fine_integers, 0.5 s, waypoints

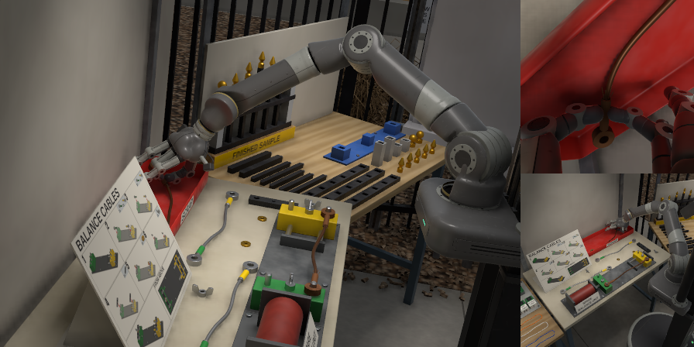R 814 -270 874, 53 -1 -85, 61 70 38, 5, tips 0 -18 158, 30 95 176, 0 11 160, -30 94 176. Camera 548 1756 1751, 0 -93 -38, -99 -5 13
81361,-26967,87354,10145,24007,2848,491,0,-1754,15775,3034,9460,17629,0,1067,15980,-3034,9415,17646

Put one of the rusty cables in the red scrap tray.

81326,-26957,87370,10116,24009,2828,1002,0,-2108,15730,3034,9466,17624,0,1398,15933,-3034,9446,17633
